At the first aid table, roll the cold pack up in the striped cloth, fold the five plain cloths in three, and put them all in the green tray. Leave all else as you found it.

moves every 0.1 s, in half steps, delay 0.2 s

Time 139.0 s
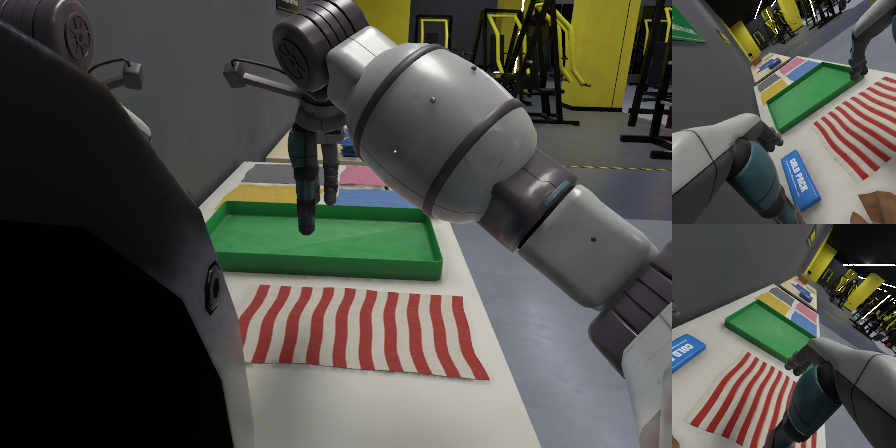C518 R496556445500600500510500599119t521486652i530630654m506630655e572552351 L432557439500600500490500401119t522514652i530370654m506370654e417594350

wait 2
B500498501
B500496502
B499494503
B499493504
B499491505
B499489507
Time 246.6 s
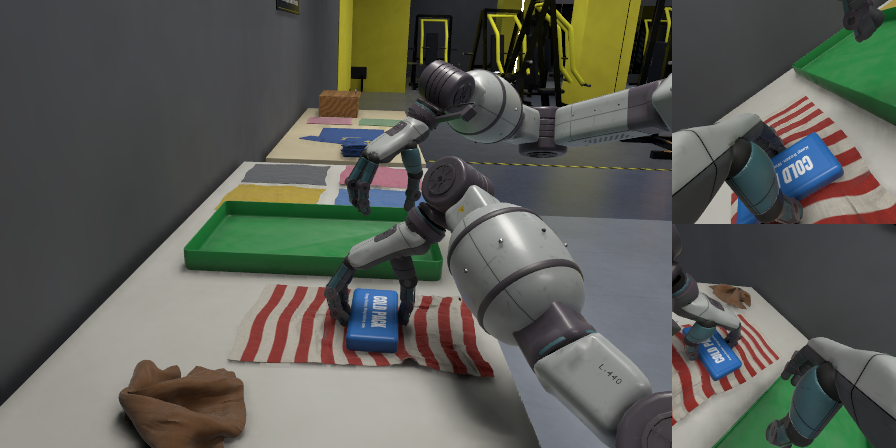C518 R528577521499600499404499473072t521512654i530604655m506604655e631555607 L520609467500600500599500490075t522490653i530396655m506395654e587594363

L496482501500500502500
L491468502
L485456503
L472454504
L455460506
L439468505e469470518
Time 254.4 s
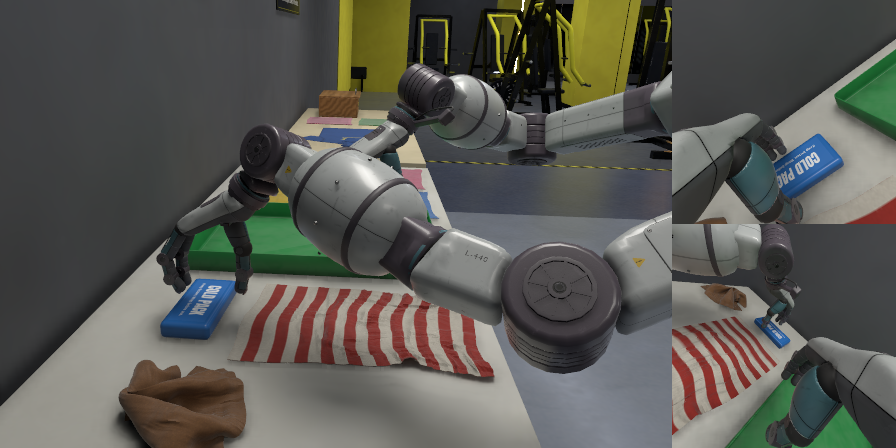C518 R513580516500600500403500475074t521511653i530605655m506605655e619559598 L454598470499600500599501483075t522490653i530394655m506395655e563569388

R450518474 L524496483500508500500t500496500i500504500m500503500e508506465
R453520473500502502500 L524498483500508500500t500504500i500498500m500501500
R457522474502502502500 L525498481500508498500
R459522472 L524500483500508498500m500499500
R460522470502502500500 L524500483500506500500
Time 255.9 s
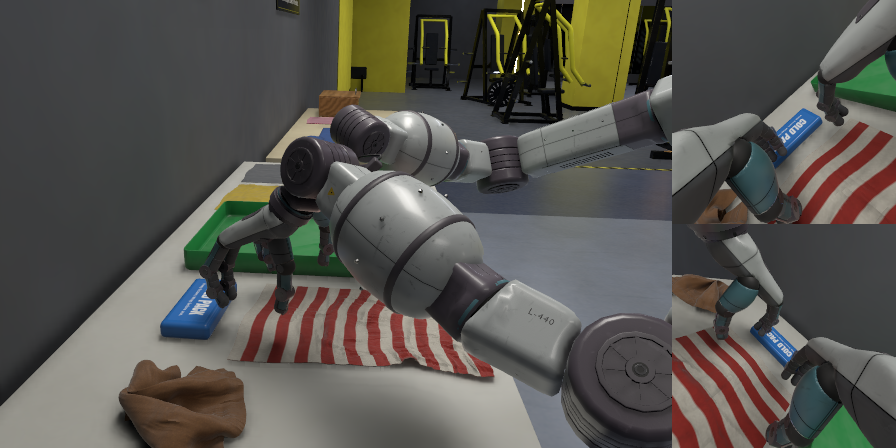C518 R484599493501600500402501479074t521511653i530605655m506605655e595570571 L473601456499600500593501463072t522488654i530396655m506396655e573578365

R489526477 L515520489500504498500
R491518484 L510514492
L505506495500502500500
R500502498
hold
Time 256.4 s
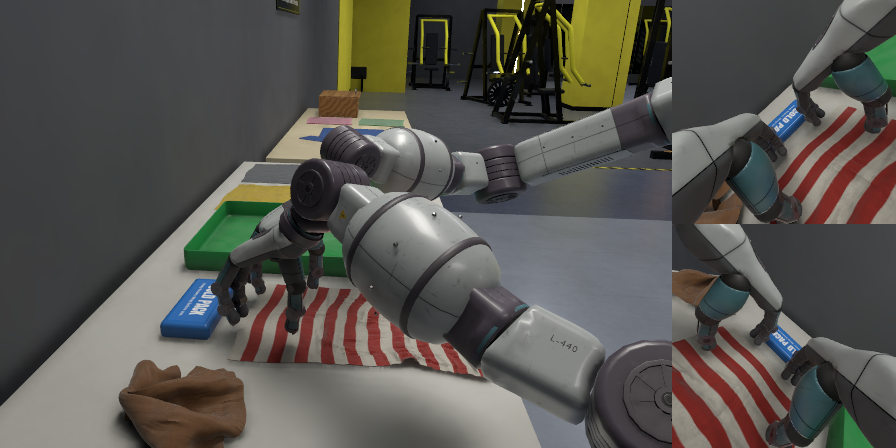C518 R481605488500600500402500480074t521511653i530605655m506605655e593573566 L476606453500600500592500460072t522488654i530396655m506396655e576580361

R500500500
R500502500 L500502500
R502506500 L502508500
R506512499 L506514501
R506516499 L506518499
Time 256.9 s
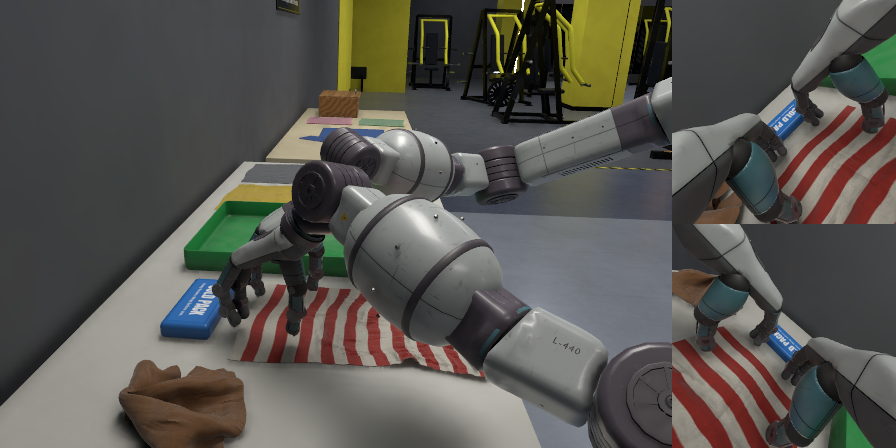C518 R481605488500600500402500480074t521511653i530605655m506605655e593573566 L477606453500600500592500460072t522488654i530396655m506396655e577580361

R506516499500502500500 L506516499498500500500e503502495
R504512501 L504512499e501498494
hold
L500500500
hold
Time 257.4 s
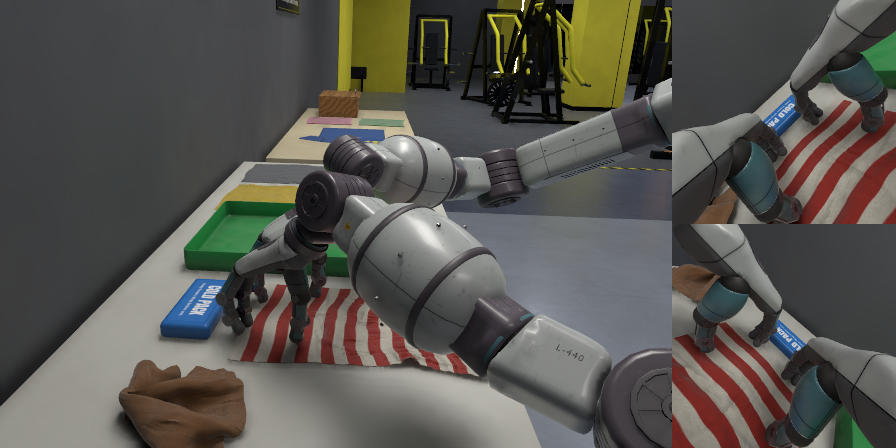C518 R482609488500600500402500481074t521511653i530605655m506605655e595575566 L478609453500600500592500460072t522488654i530396655m506396655e578581360

hold
R500502500 L500504500
R500506500 L500508500
R500510500 L500510500
R500510498 L500508500
R500510500 L500508500
R500510500 L500512500
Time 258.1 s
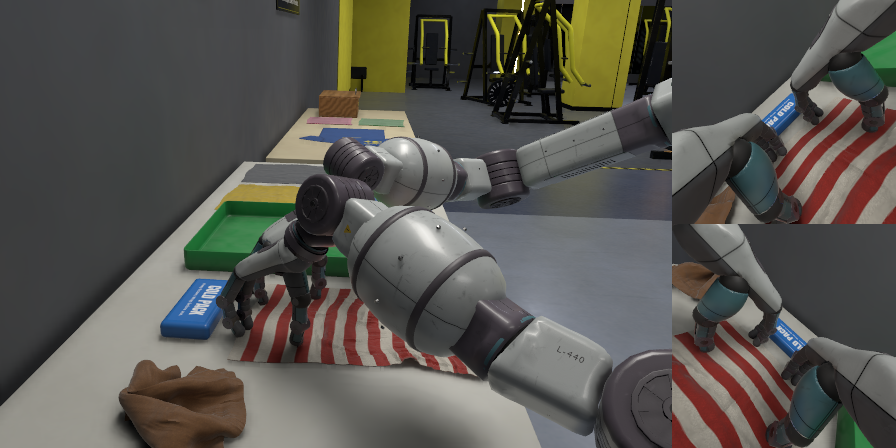C518 R482609488500600500402500481074t521511653i530605655m506605654e595575566 L478610453500600500592500460072t522488654i530396655m506396655e578582360

R500510500
L500514500
hold
hold
R500510500502500498500 L500512500
R500510500504500499500 L500512502498500502500t500500499
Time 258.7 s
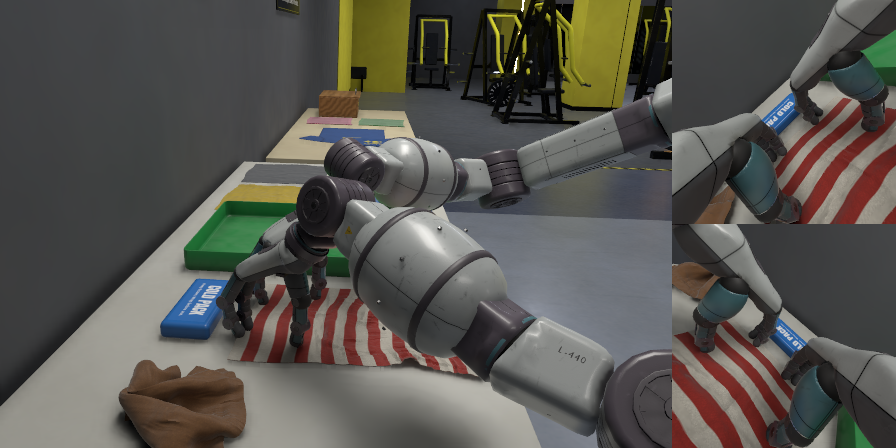C518 R483609488500600500402500481074t521511653i530605655m506605654e595575566 L478611453500600499592500460072t521488653i530396655m506396654e578582360

R500510498506500499500 L500512502496500501500
Rt501499499 L500510500
R498510500
hold
hold
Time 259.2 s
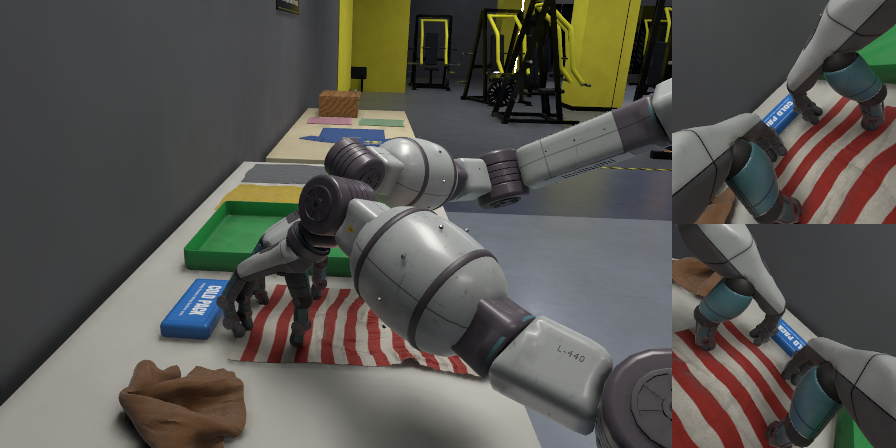C518 R483610488499600503402500481074t522511653i530605655m506605654e594575566 L478611453498600498592501460072t521488653i530396655m506396654e578582360

Rt500503500i500498500m500498500 Lt500497501i500502500m500502500
Rt500507501i500495500m500495500 L498510500t500494501i500505500m500505500
hold
Ri500495500m500495500 L498512500i500505500m500505500
R498512502i500495500m500495500 Li500505500m500505500
R498512502500500500500t500504500i500495500m500495500 Li500505500m500505500
Ri500495500m500495500 Li500505500m500505500
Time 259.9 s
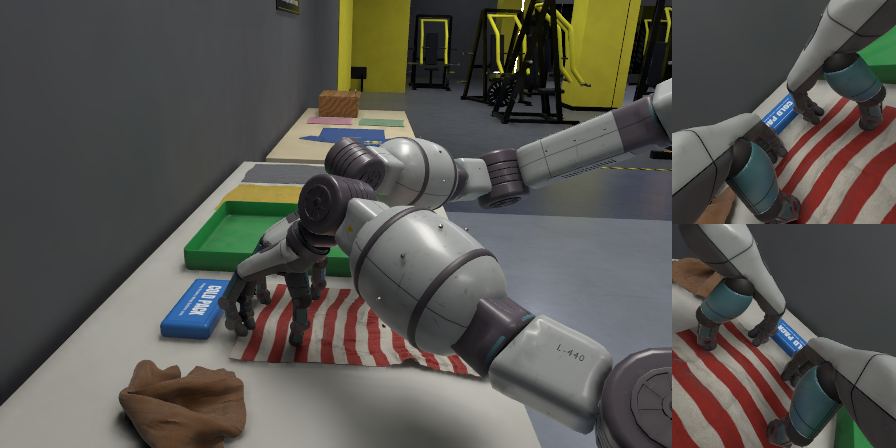C518 R483609488500600503402500480066t522514653i530601655m506599654e594575566 L478611453499600498592500460064t521486653i530401655m506401654e578582361

Rt500505500i500495500m500495500 L498510500t500495500i500505500m500505500
R498510502i500495500m500495500 Li500505500m500505500
Rt500505500i500495500m500495500 L498512500t501495500i500505500m500505500
Rt500505500i500495500m500495500 Lt501495500i500505500m500505500
Rt500505500i500495500m500495500 Lt501494500i500505500m500505500
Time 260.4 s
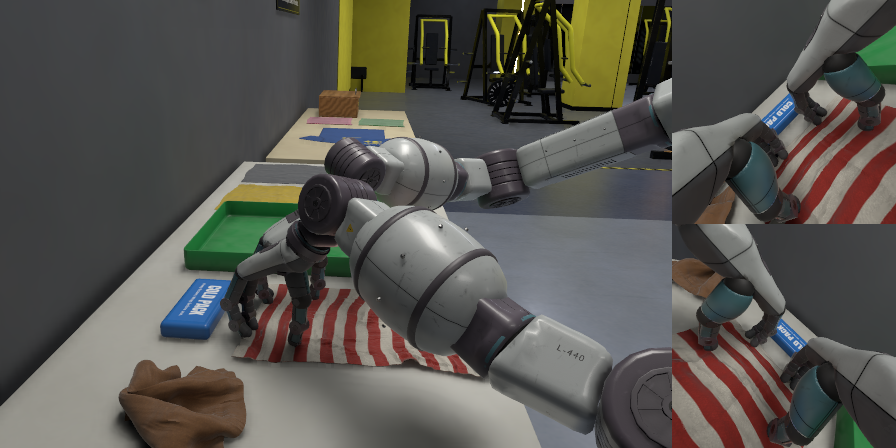C518 R483609488499600503402500480057t522516653i530596655m506592654e594575566 L478611453499600498592500460056t521484653i530406655m506409654e578582361

Rt500505500i500495500m500495500 Li500505500m500505500
R498512502t500506500i500495500m500495500 Lt500494500i500506500m500505500
Rt500506500i500494500m500495500 Lt500494500i500506500m500505500
Rt500506500i500494500m500495500 Lt500494500i500506500m500505500
Rt500506500i500494500m500495500 L498512498t500493499i500507499m500505500
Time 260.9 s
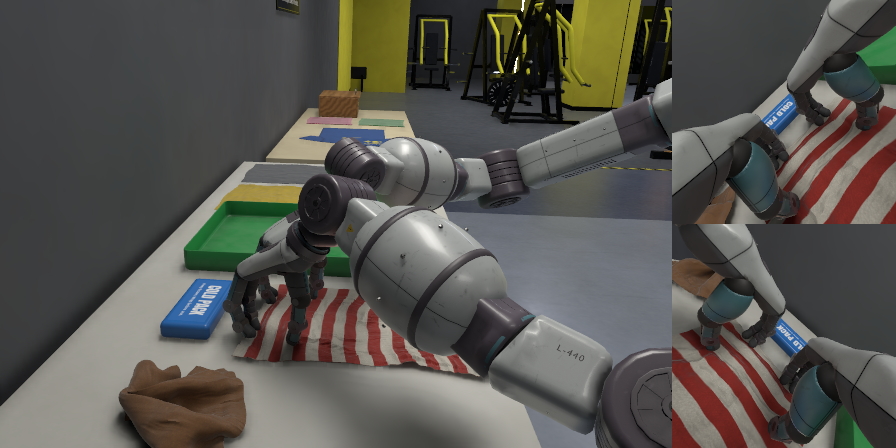C518 R483609488499600503402500480049t521519654i530592655m506585654e594575566 L478611453499600498592500460047t521480654i530410655m506416654e578582361

Rt500507499i500493499m500495500 Lt501493499i500507499m500505500
Rt500507499i500493499m500495500 Lt501493500i499507500m500505500
R500512502t500507500i500493500m500495500 Li499505500m500505500
R500510502m500495500 Lt500495500i499506500m500505500
Rt500505500i499494500m500495500 Lt500494500i500508499m500505500
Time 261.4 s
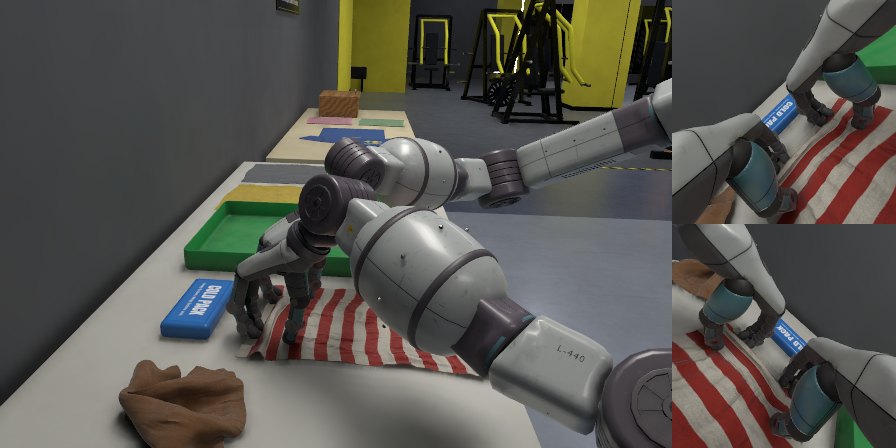C518 R483609488499600502402500480036t521525653i530587655m506577654e594575566 L478611454499600498592500460032t521473653i530416655m506424654e578582361

R500512502t500506500i499491499m500495500 Lt500493500m500505500
Rt500507500i499491499m500495500 Lt500494500i500508499m500505500
Rt500506500i500491499m500495500 Lt500493500i499507500m500505500
Rt500507500i500492500m500495500 Lt500493500m500505500
Rt500507500i500493500m500495500 Lt500493500m500505500
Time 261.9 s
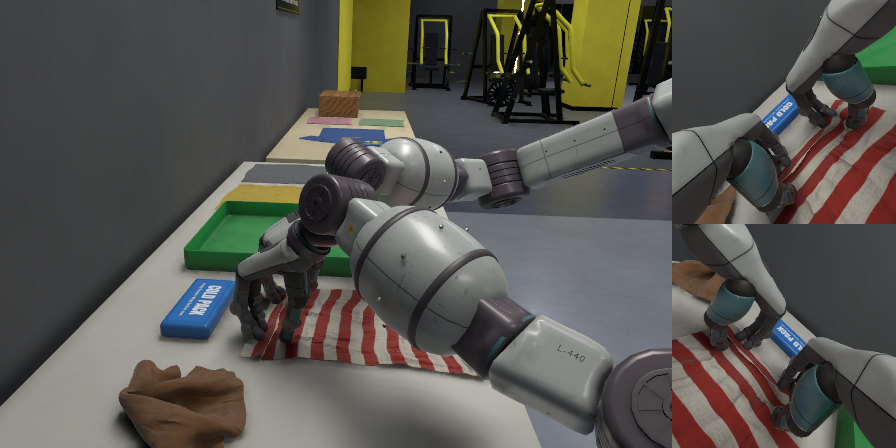C518 R483609487499600502402499480022t521533654i530579655m506569655e594575566 L479610453499600498592500460019t521467654i530423655m506432655e578582361

Rt500507499i499497499m500495499 Lt500493500i500501499m500505500
Rt500507500m500495500 Lt500492499m500505500
Rt500506500 Lt500492499
Rt500506500 L497512497t499492499
Rt500507500 Lt499493499
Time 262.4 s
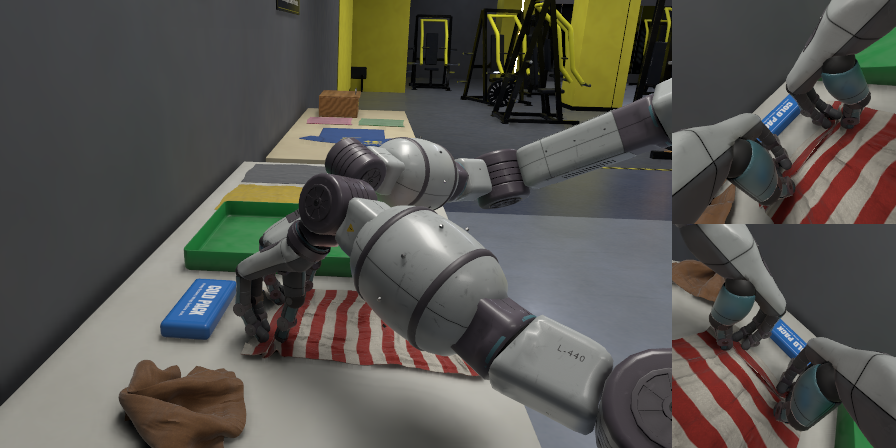C518 R483609487499600502402499480007t521542654i530575655m506562655e594575566 L479610453499600498592500460006t522459654i530426655m506438655e578582361

Rt500508499 L496512499t500494500
R496512501t500508499 Lt500494500
Rt500509499 Lt500494499
R496510501t500508499 Lt500492499
Rt500508497i500497499m500498498 L496514499t501487496i500506498m500503498
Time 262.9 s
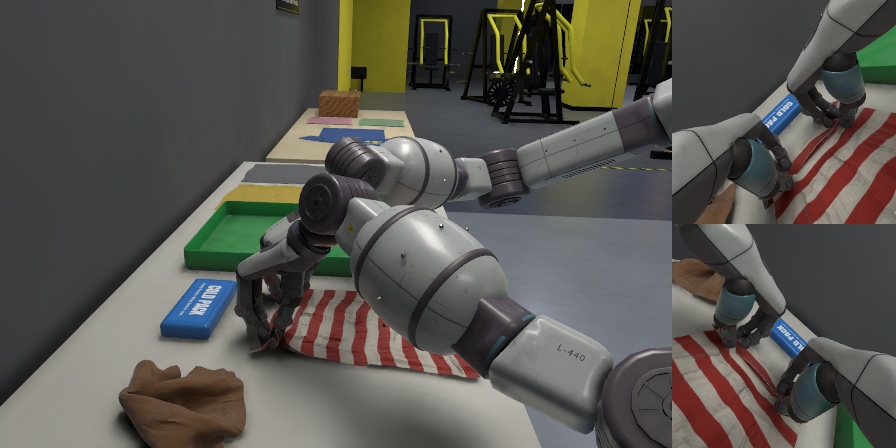C518 R483609488500600503402500480000t522548654i529575655m506561655e594575566 L479610453499600498592500460000t522451654i530426654m506440655e578582361

R496512501t501518493i500489497m500494497 Lt502478491i499513496m501507496
Rt502527488i500482494m501491495 Lt503470486i499518493m501510494
Rt503527488i500482493m501491495 Lt503474488
L498510498
Lt503477489
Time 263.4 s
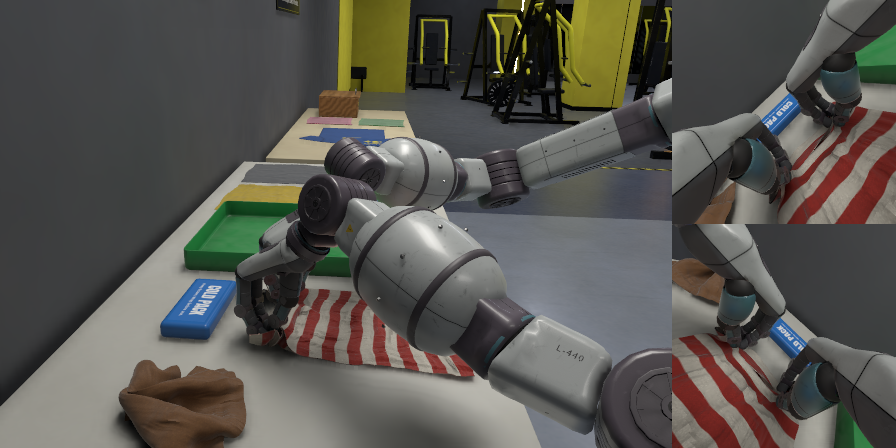C518 R482609488499600503402500480000t523555652i530573654m506557653e594575566 L478611454499600498592500460000t522443651i530431653m506442653e578582361

R500512500
L498512498
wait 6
L497514497
hold
L498512498
hold
hold
hold
hold
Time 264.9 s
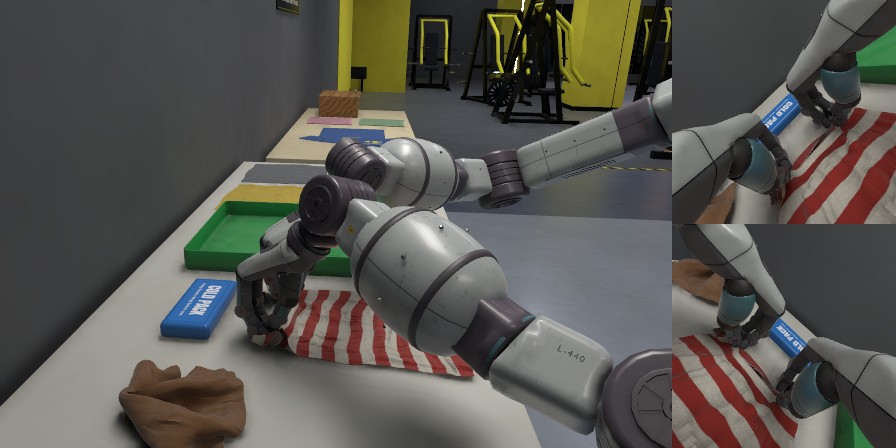C518 R483609488499600502402499481000t523556652i531574654m506556652e595575566 L478611453499600498592500460000t522442651i530431653m506442653e578582361

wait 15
R498508502 L497510497
R498504502 L497508497
R498500502 L497502497
R496496501 L497498497
R496490501 L496492499
R496486501 L496488499
R496486499 L496486501
R496488499 L496488501
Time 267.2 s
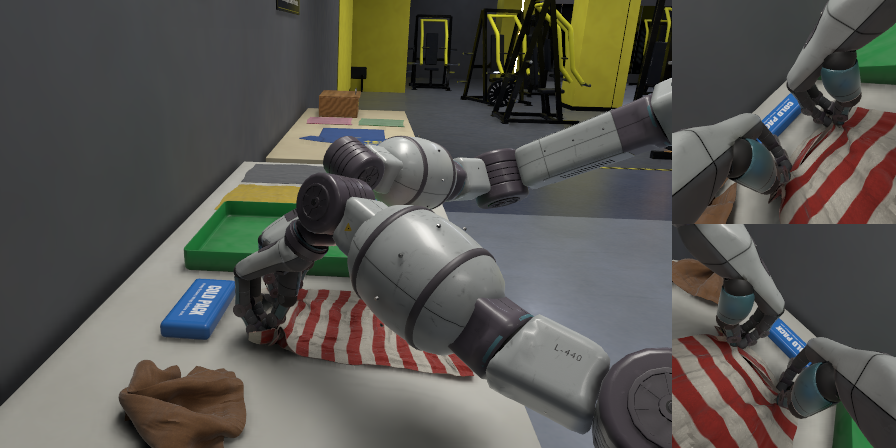C518 R482608488499600503402500480000t523557652i531574654m506556652e594574566 L477609453499600498592500460000t522442651i530430653m506444652e577581361

R496494499
hold
hold
hold
R498492500 L498492500
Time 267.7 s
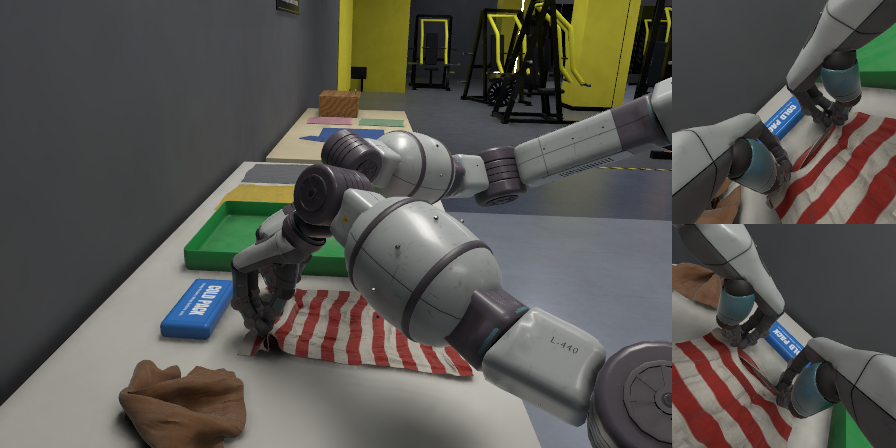C518 R481606488500600503402500480000t523557652i531574654m506556652e593573565 L477608453499600497592500460000t522442651i530430653m506444652e576580361

R494484501 L494484501
R487474501 L487472503
R481468502 L483466504
R475464502 L474460504m501505497
R468464505 L469462503
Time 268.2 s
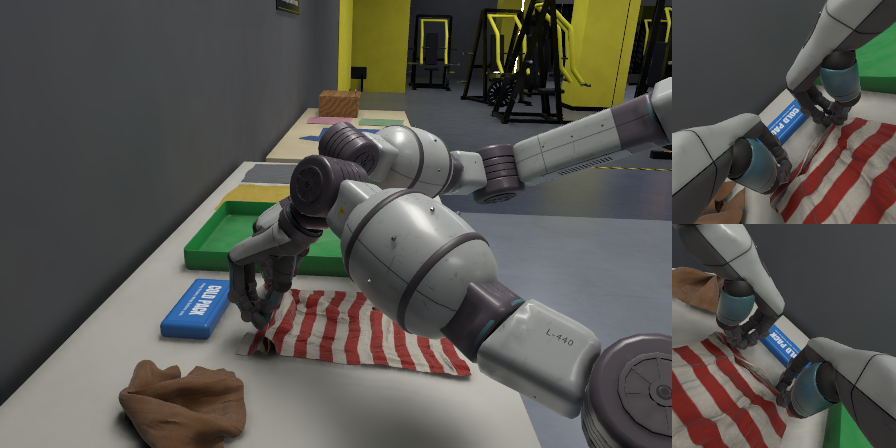C518 R479601488500600503402500480000t523557652i531574654m506556652e591571564 L475602454499600498592500460000t522442651i530430653m506444652e574578363

R462470506 L464470504m500501497
R458476505 L458474505
R452480503 L454480506
R447482506 L448482504t502482491i500513495m500501499
R445486506e471472475 L445488506t501489495i500508497m500499501
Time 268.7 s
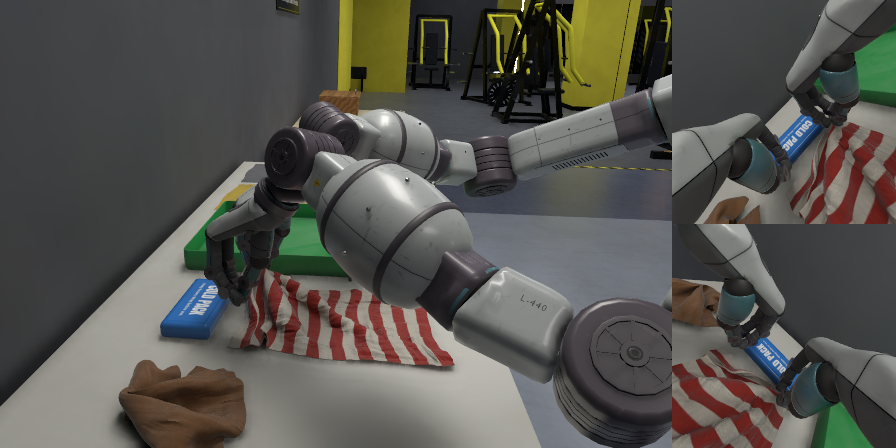C518 R468593489500600503402501480000t523557652i531574654m506556652e584566559 L463594455500600498592499460000t522441651i530429653m506443651e568571369

R443490505 L443490505t500497498i500503499m500496502
R443496505 L443496507t499504501i500499501m499495503
R441502505 L441500507t499506501i500498501m499494503
R441510507 L443510507i500498501
R447516506 L447518506e484474535
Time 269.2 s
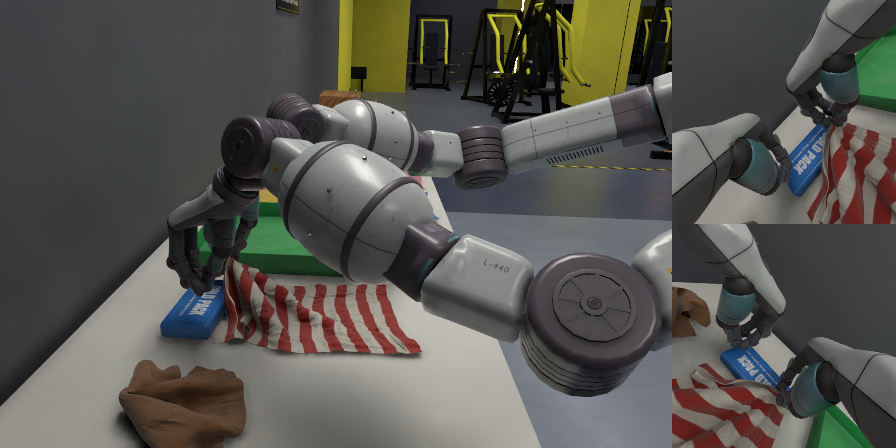C518 R454591491500600503402501480000t523557652i531574654m506556652e577559551 L450592457500600497592499460000t522442651i531427655m505440653e562564379

R470526503 L470528503
R496534499 L496532501t500491496i499507497m500503498
R519538498 L519536498t502480492i499514495m501507496
R527528498 L526530496t503476489i499517493m501509495
R525520498 L526522496t502485494i500510496m501505497
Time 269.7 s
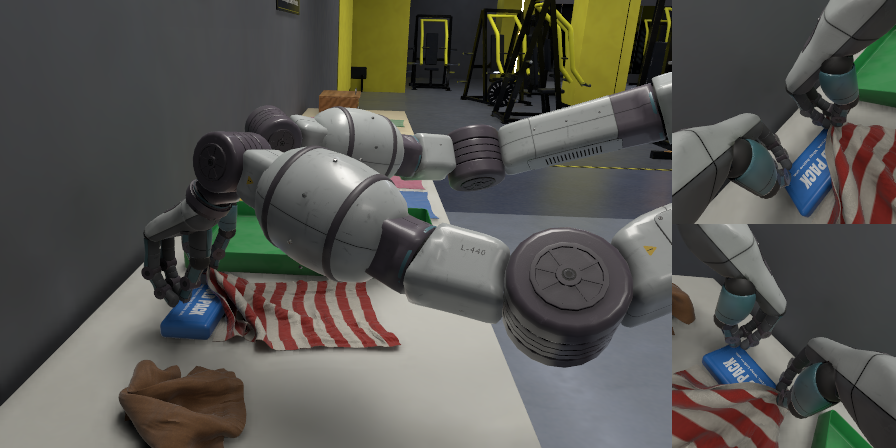C518 R449598492500600503402501480000t523557652i531574654m506556652e575561546 L445599457500600497592499460000t522442650i530429653m505438654e561563383

R519514498 L521514499t500494497i500506498m501502499
R511506498 L511506498t500502500i500501500m500499501
Lt499507501i500497501m500497501
L500502500t499506502m500498501
hold
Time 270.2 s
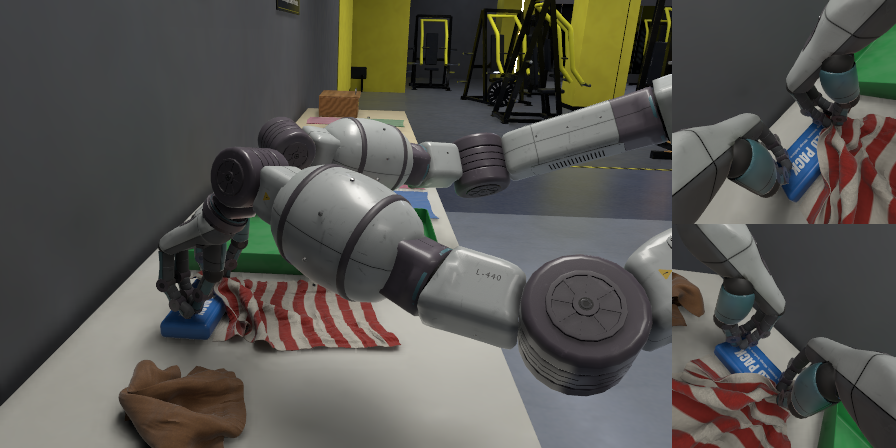C518 R453601491499600503402500481000t523557652i531574654m506556652e578564549 L449602457499600497592500460000t522443650i531428654m505438653e563567380

hold
L504498499500498500500t499509501i500495500m499493501
L509494496500496500500t499522502i499486501m500478503
L514490491502494500500t499529501i499481500m500474501
R500500500 L519488488502494498500t500523500m501483499
L523488489502492498500m501489498
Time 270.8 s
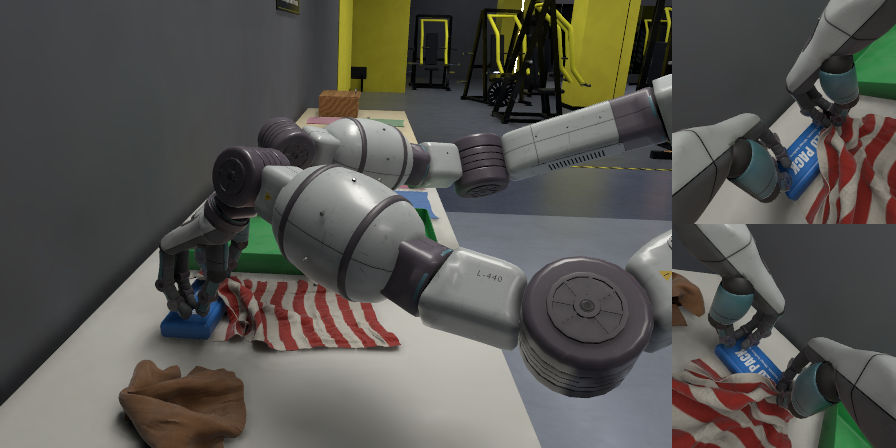C518 R453601491500600503402500480000t523557652i531574654m506556652e578564549 L450601456499600498593500462030t520466653i530414655m505418656e564568378

L525488489502492498500
L529494490502490498500t501501500
L530498493502490498500
L531502497500492498500
L531502497500492500500t501499501i500501500
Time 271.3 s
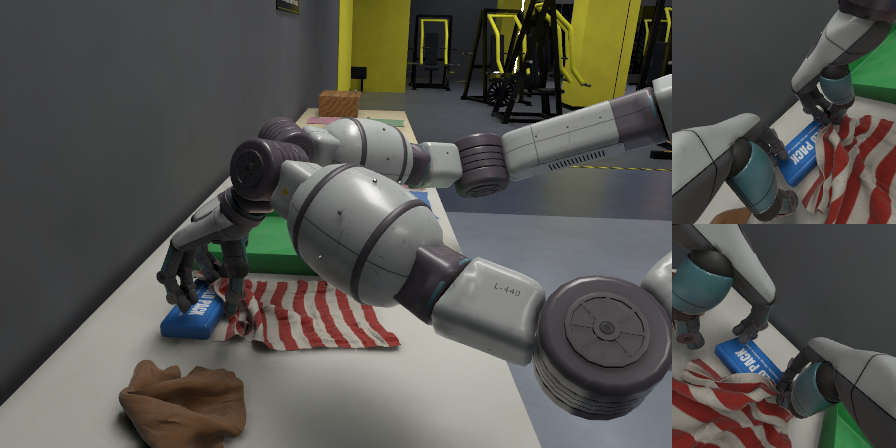C518 R453601491500600503402500480000t523557652i531574654m506556652e578564549 L456599454500600500595500469051t521478653i530406655m506407654e567571373

L533506497500492500500
L533510497500492498500
L528510496500494500500e510508484
L525512498498494500500
L519510498
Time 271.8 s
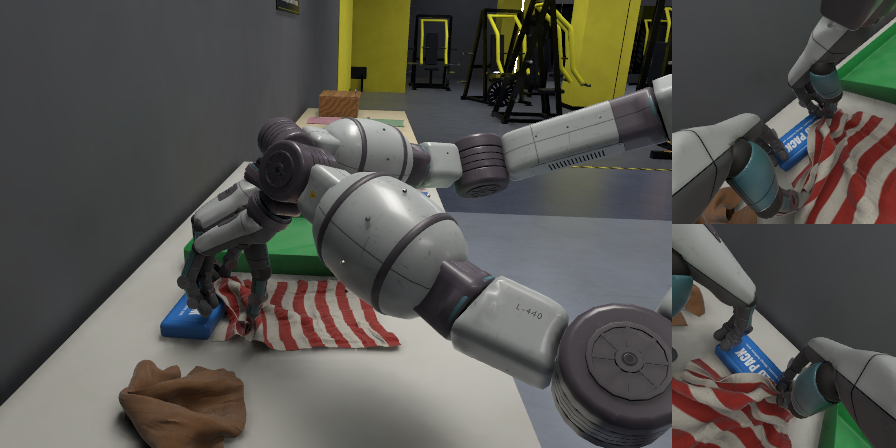C518 R453601491500600503402500480000t523557652i531574654m506556652e578564549 L465601453500600500597501476050t521477653i530407655m506407654e571576368

L514508501500498498500
L506504499
L502502498
hold
hold
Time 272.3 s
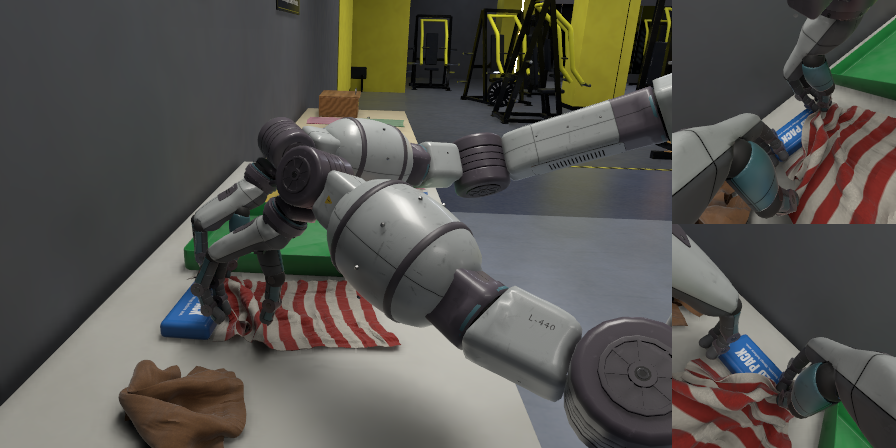C518 R453601491500600503402500480000t523557652i531574654m506556652e578564549 L468602452500600500598500478050t522477653i530407655m506407654e572577367

L501502504500498500500
L500504508
L501508513
L501512515500498500500
L503516515
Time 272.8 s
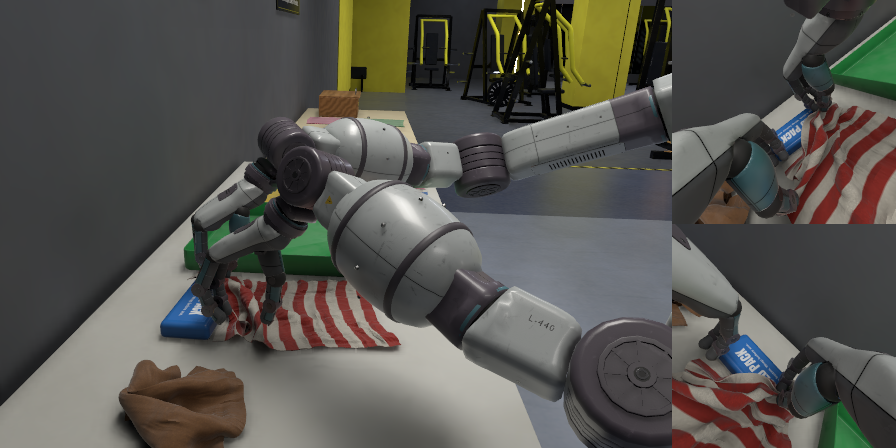C518 R453601491500600503402500480000t523557652i531574654m506556652e578564549 L469603453500600500598500479050t522477653i530407655m506407654e572577368

L501520515
L500520510
L499520506
L499514504
L500516502
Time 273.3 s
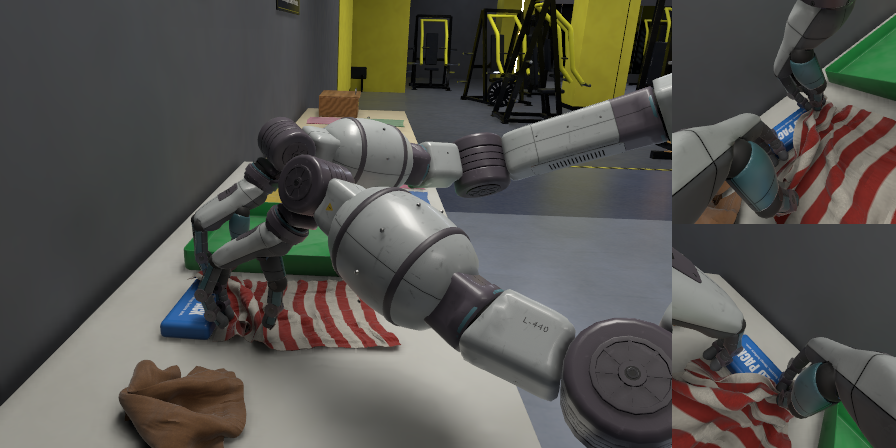C518 R453601491500600503402500480000t523557652i531574654m506556652e578564549 L469607457500600500598500480049t522477653i530407655m506408654e573579370

hold
L500514502498500498500
Lm500498501
hold
hold
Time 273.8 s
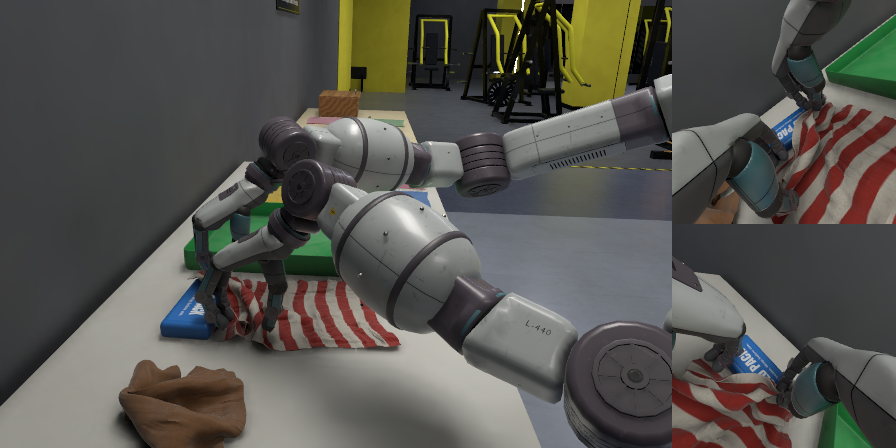C518 R453601491499600503402500480000t523557652i531574654m506556652e578564549 L469608457498600500598502481049t522477653i530407655m505408654e573580370

L500512500
Lm501497502
L500510500
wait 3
L498510502
Lm501498500
hold
hold
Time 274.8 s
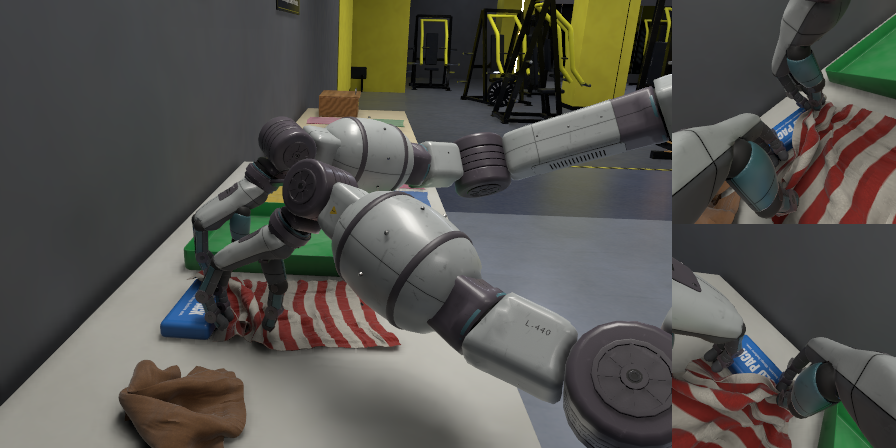C518 R453601491499600503402500480000t523557652i531574654m506556652e578564549 L469607457498600500598502481049t522477654i530407655m506408654e573580370

Lt500496500i500503500m500503500
Lt500494500i500505500m500504500
Li500505500m500504500
Lt500495500i500505500m500505500
L502510500t500495500i500505500
Lt500495500i500505500m500504500
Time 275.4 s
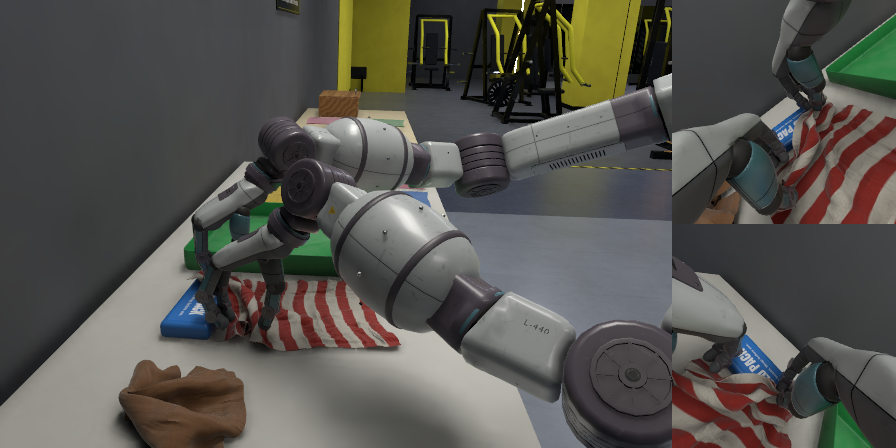C518 R453601491499600503402500480000t523557652i531574654m506556652e578564549 L468607457498600500598502481038t522471654i530413655m506412654e573580371

L500506500t500495500i500505500m500504501
Lt500495500i500505500m500504501
L500500500500500498500t500495500i500505500m500505500
L502504500t500495500i500505500m500506500
L500506500t499495500i500505500m500506500
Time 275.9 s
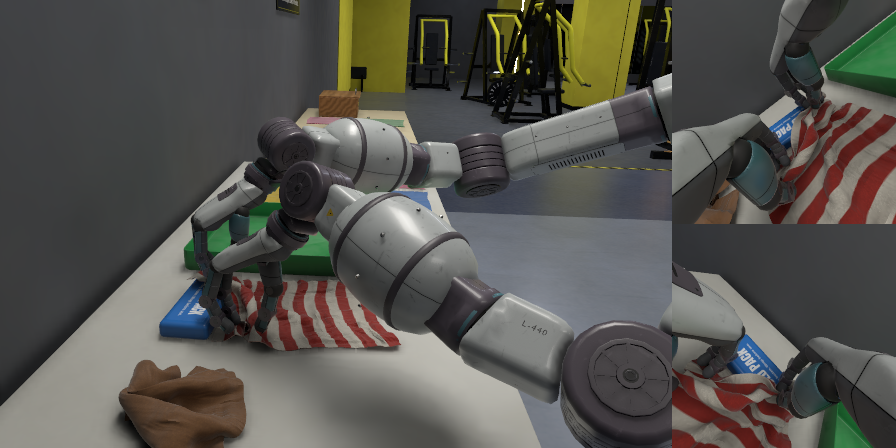C518 R453601491500600503402500480000t523557652i531574654m506556652e578564549 L469609457500600500598500481023t522463654i530421655m506419655e573580371

L500508500t499495500i500505500m500505500
L500508500t500494500i500505500m500506500
L500510500t500494500i500505500m500506500
L500508500t500494500i500505500m500506500
L500508500t500494500i500506500m500506500
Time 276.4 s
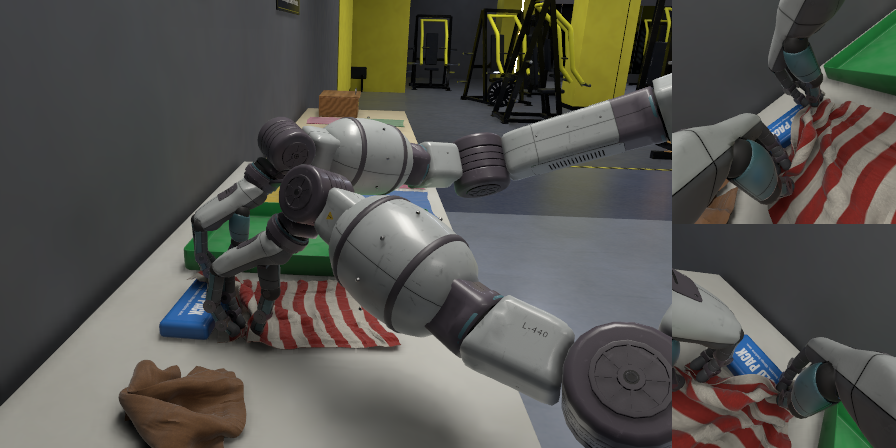C518 R453601491500600503402500480000t523557652i531574654m506556652e578564549 L469610457500600500598500481008t521456654i530428655m506428655e573580371

L500510500t500493500i500506500m500506500
Lt500492499i500507500m500506500
Lt500496498i500507499m500506499
Lt501487496i500508497m500504498
Lt501479494i499512495m500505497
